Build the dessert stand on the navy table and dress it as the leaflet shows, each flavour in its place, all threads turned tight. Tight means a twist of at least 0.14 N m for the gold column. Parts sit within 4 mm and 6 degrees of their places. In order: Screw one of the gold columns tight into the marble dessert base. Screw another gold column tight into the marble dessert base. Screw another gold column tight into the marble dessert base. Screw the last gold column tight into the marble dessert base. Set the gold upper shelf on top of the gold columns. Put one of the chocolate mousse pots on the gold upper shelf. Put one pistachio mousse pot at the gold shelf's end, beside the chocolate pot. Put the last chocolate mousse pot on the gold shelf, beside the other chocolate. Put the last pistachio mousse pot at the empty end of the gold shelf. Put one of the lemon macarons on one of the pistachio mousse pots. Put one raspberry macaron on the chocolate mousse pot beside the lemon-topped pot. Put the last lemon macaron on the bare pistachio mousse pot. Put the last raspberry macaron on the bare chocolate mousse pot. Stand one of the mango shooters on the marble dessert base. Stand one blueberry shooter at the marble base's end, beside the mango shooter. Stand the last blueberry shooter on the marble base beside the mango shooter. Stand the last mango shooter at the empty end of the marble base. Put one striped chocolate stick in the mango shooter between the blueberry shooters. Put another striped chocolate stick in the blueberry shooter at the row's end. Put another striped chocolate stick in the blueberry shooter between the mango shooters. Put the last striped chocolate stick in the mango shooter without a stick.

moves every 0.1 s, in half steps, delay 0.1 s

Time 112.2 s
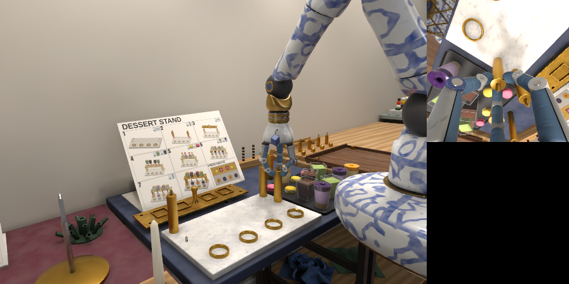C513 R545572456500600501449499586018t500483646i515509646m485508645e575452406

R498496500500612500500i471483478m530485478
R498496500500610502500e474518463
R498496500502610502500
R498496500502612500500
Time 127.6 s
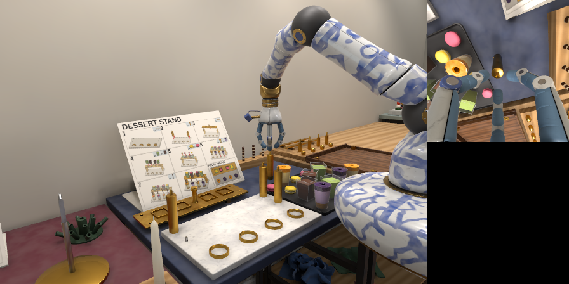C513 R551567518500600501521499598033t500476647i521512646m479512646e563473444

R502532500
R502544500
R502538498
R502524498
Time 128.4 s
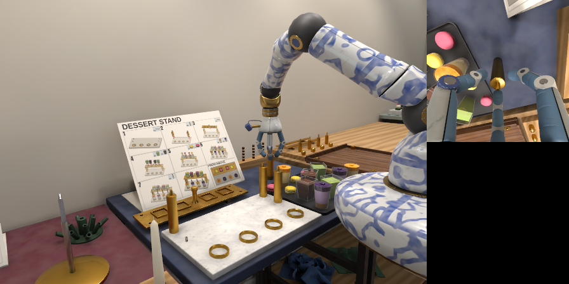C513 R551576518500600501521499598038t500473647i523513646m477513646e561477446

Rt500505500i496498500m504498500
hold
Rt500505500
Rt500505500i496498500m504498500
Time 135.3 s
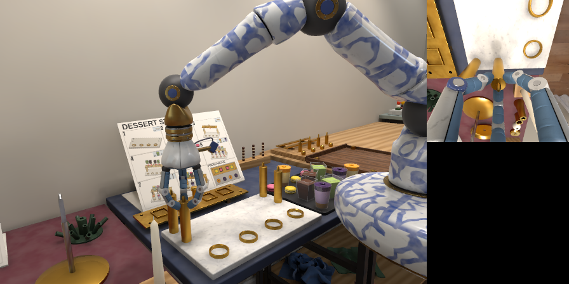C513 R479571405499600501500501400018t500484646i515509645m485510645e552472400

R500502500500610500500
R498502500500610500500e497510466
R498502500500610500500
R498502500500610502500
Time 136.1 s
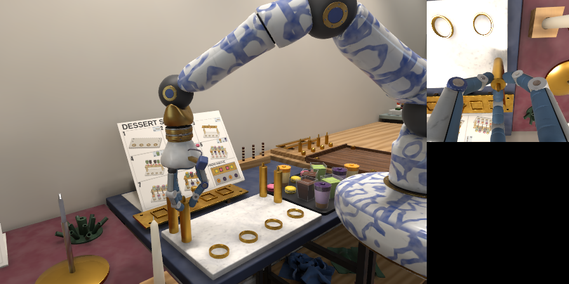C513 R480571405500600501400500501018t500484646i515509645m485509645e552475389

R498502502500610502500
R498502502500610500500
R498502502500610500500e496518470
R498502502500610502500t500524486i470485478m530483478
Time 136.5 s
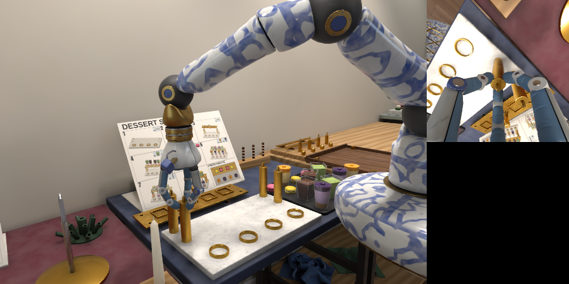C513 R479571405500600500430500571018t500484646i515509645m485509645e552478383

R498502502502612502500
R499502504500610500500
R501502504500610500500
R501502504500610500500e498524472
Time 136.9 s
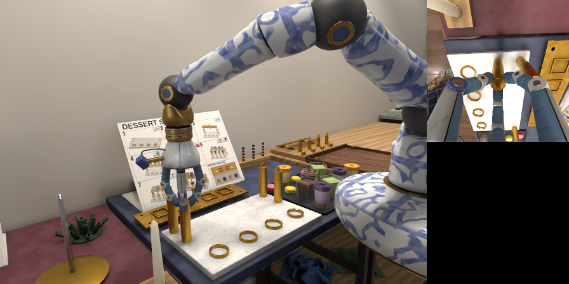C513 R479571405499600500501500600018t500484646i515509645m485509645e551481378

R500502502502610500500
R500502502502612500500
R501500504500610500500
R500500502500610500500
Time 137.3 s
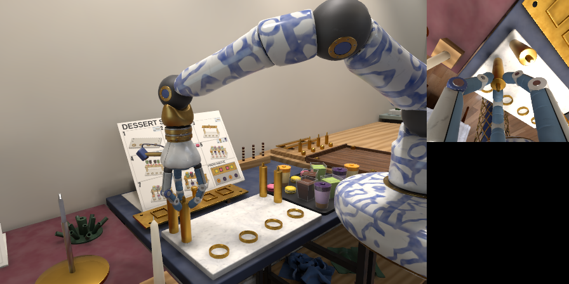C513 R479571405499600500572500570018t500484646i515509645m485509645e551485373

R502502502500612500500e496526478
R502500502500612500500
R502500502502610500500
R500500502500602500500
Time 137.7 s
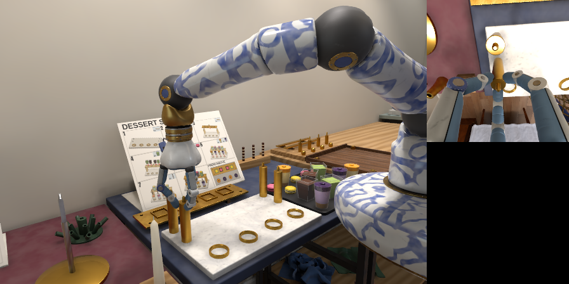C513 R479571405499600500600501498018t500484646i514509645m485509645e550490369

R502500500500566500500
hold
hold
hold
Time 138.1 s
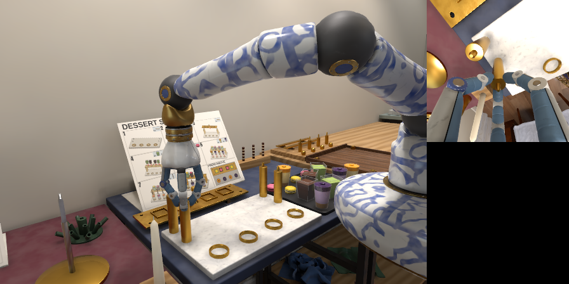C513 R479572405499600500592501460018t500484646i514509645m485509645e550492368

R500502500t500512494i483492491m517491491
Rt500501500i499500500m501500500
Rt500499500i501500500m499500500
R500502500500492500500t500499500i501501500m499501500
R500502500500454500500t500498499i501501499m499501499e500500500
R502500500500412500500t500498500i502501500m498501500
R502500500500392500500t500496500i503501500m497502500
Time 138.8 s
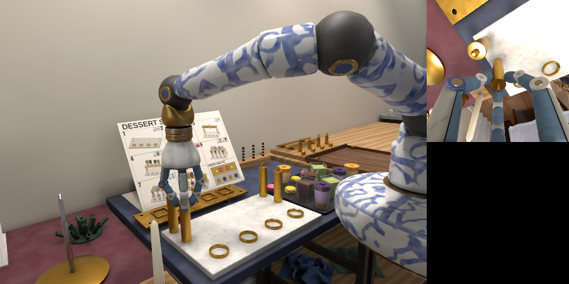C513 R479572405499600500596501472023t500481646i517511646m482511646e550492368

R500498500500390500500t500497500m498501500
R500500500500388500500i501501500m499500500
R500498500500388500500t500498500i501500500e503482516
R500498500500388500500i501500500m499500500
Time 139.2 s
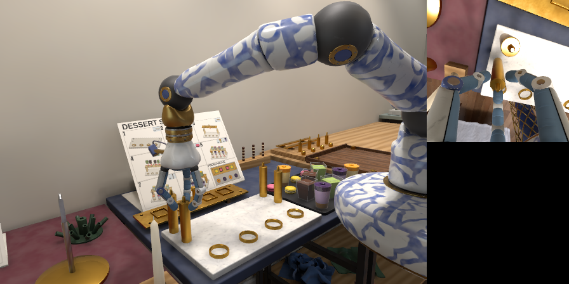C513 R479572405500600500582500558029t500478646i519512646m480512646e551486372

R500498500500388500500i502500501m499501501
R500500502500388500500t500499500
R500500502500388500500
R500498500500388500500e502484520
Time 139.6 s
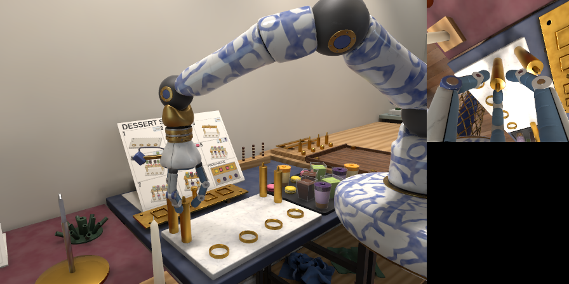C513 R479572405499600501525499597032t500476646i521512647m479512646e551483376

R500498500500388500500
R500500500500388498500
R500500500500388498500
R500498500500388500500e501486524
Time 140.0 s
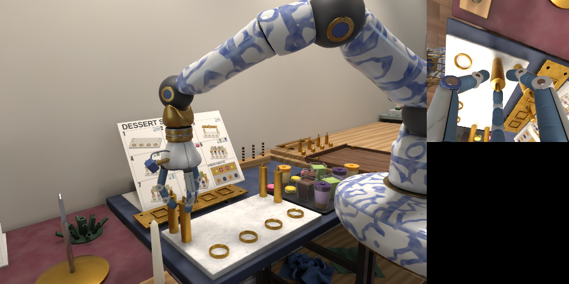C513 R479572405500600501446499584033t500476646i521512647m479512647e551479381

R502498500500388500500
R500500500500388500500
R500500500500388498500
R500500500500388498500e499490525
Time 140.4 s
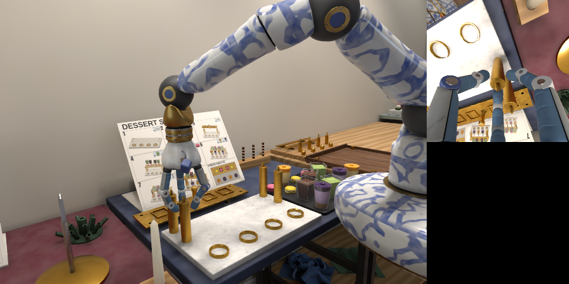C513 R479572405499600501400499509033t500476646i521512647m479513647e552476388

R500498500500388498500
R500500500500388498500
R500500500498388500500
R500498500498388500500e503492526
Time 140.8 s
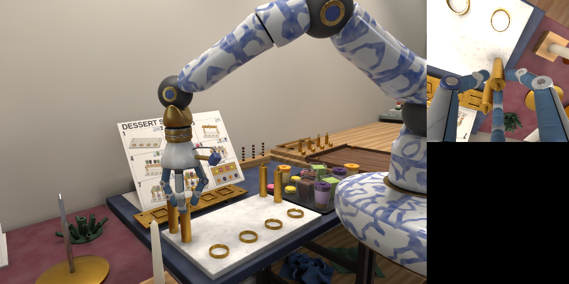C513 R479572405500600501419501442033t500476646i521512647m479512647e552474392

R502498500500388500500
R502500500500388498500
R500500502500390498500
R500500502500388500500
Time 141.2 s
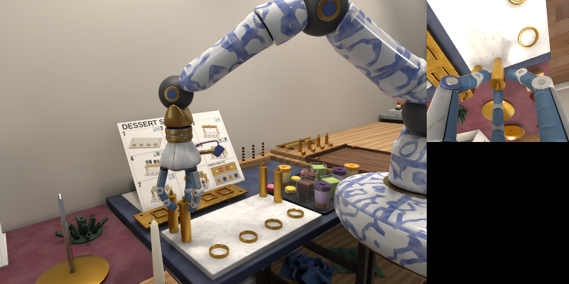C513 R479572405500600501486501401033t500476646i521512647m479513647e552473398

R500498500500388500500e501496524
R500498500498388500500
R500500500498390500500
R500500500500388500500
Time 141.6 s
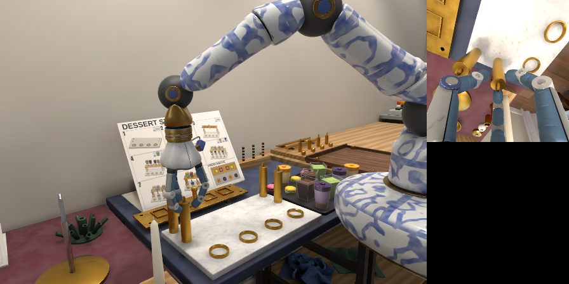C513 R479572405500600500570501428033t500476646i521512647m479513647e552472406

R500498500500394500500e500502520
R500500500500432500500
hold
hold
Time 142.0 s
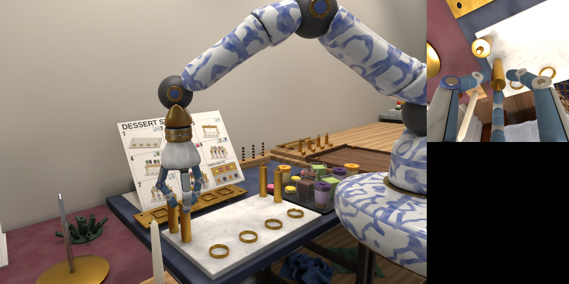C513 R479572405499600501598501479033t500476646i521512647m479512647e552472409

hold
Rt500504500i495498500m504497500
hold
Rt500504500i495497500m505497500
Rt500504500i495497500m505497500
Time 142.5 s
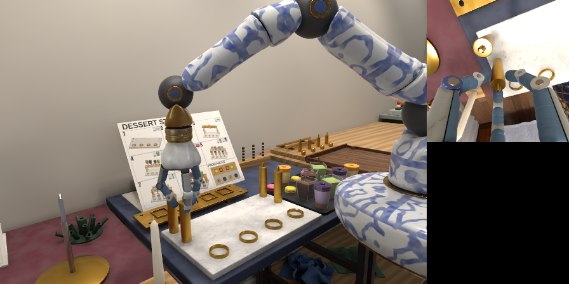C513 R479572405499600501598501480027t500479646i518511647m481511647e552472409

Rt500504501i495497500m505497500
Rt500504500i499500499m500500499
Rt500509496i487492493m513493493
Rt500518489i475486483m525486483
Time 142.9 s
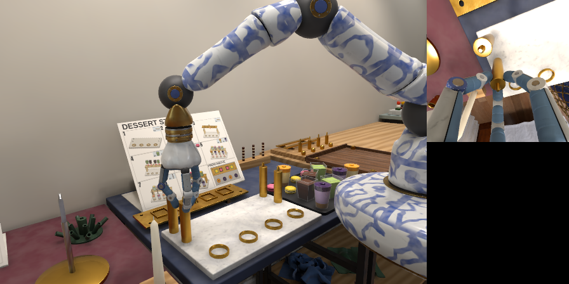C513 R479571405499600501598501480022t500482647i516510648m483510647e552472409

Rt500525484i467481474m533481475
Rt500524485i468481475
R500498500500524500500
R500498500500566500500m531482477
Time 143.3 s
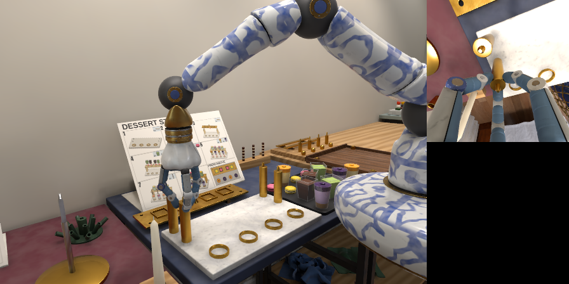C513 R479572405499600501597501474018t500483646i515509646m485509646e552472408

R500498500500598500500
R500498500500610500500
R500498500500614500500
R500498502500612502500e501500467
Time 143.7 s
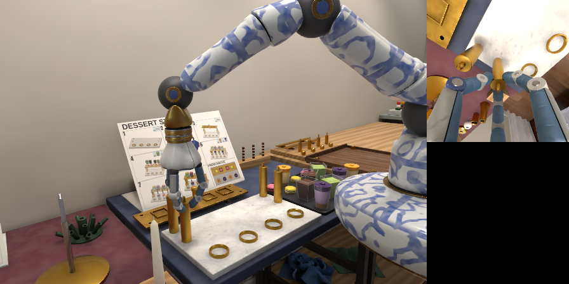C513 R479572405500600500553500415018t500483646i515509646m485509646e552473404

R500498502502612502500
R500498500502612500500
R500498500500612500500
R500496502500612500500
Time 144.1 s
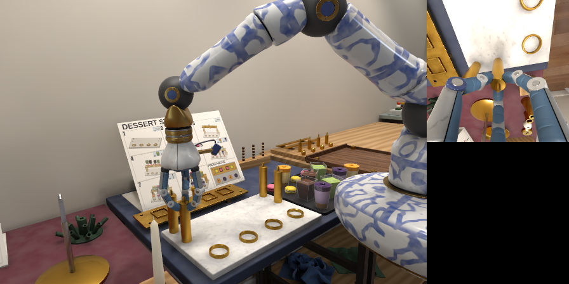C513 R479572405500600501485500401018t500483646i515508646m485509646e552473399

R500496502500612500500e499506467
R500498500502614500500
R500498500502614500500
R500496502500612502500
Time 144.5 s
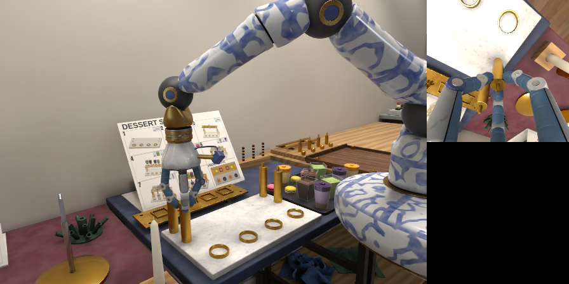C513 R479572405500600501418500443018t500483646i515508646m485509646e552474393

R500496502500612502500
R500496502502612500500i468483476m529481477e497512468
R500496502502612500500
R500496502500610500500
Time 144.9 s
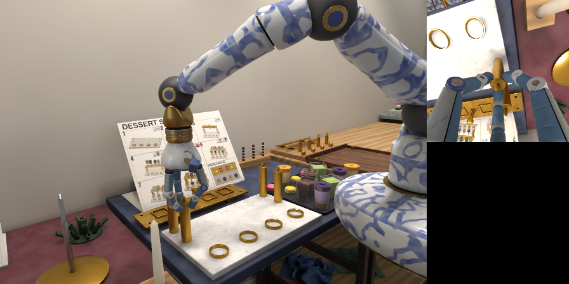C513 R479572405500600501402500521018t500483646i515508646m485509646e552476387

R500496502500612502500
R500496502500612500500e500518469
R500496502500612500500
R500496502502612500500
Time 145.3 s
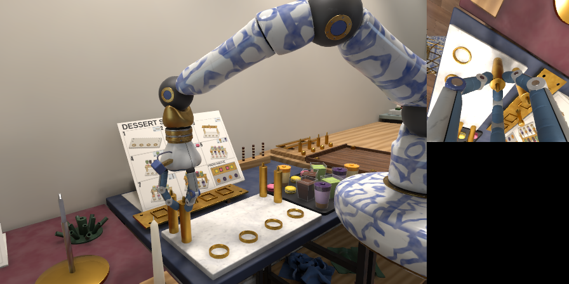C513 R479572405500600500447500585018t500483646i515508646m485508646e551479381

R500496502502612502500
R500496500500612502500
R500496500500612500500e499520474
R500496502500612500500
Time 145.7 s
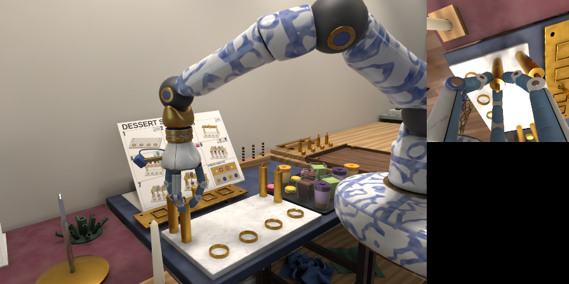C513 R479572405499600500526500597018t500483646i514508646m485508646e551482376

R500496500500612500500
R500496502500612502500
R500496500500612500500e499524478
R500496500500614500500
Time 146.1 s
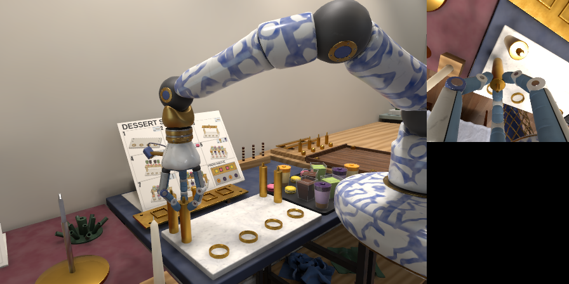C513 R480572405499600500592501539018t500483646i514508646m485508646e550488371

R500496500500612500500
R500496502500614500500
R500496502500588500500e497520486
R498496500500544500500
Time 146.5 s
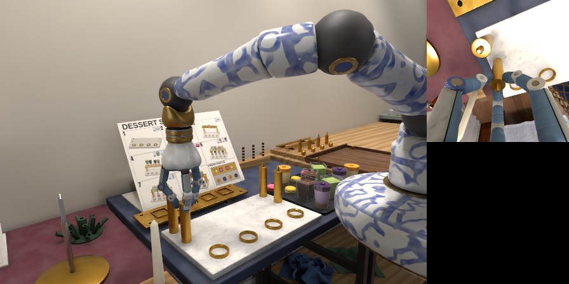C513 R480572405500600500594500465018t500483646i514508646m485508646e550492367

R498496500500512500500
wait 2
Rt500513494i482491490m517490491
Rt500499500i499500500m501500500
R500496502i501500500m499500500
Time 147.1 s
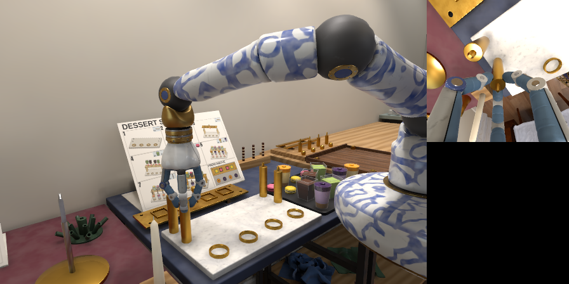C513 R479572405500600500591500460019t500483646i515509647m485509647e550493367

R500496502500490500500t500498500i501500500m499500500
R500498500502452500500t500498500i501500499m499500499
R500500500500414500500t500497500i502500499m499500499
R502500500500394500500t500497500i503501499m497502499
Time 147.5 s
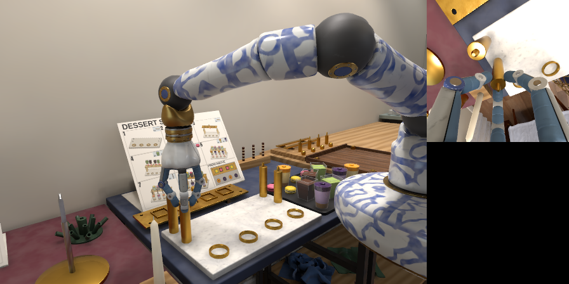C513 R479572405500600501596501473024t500481646i517510647m482510647e550492368

R502500502500388500500e503480514
R500500502500388500500i503502500
R500498500500388500500t500499500
R500498500500388500500t500498500
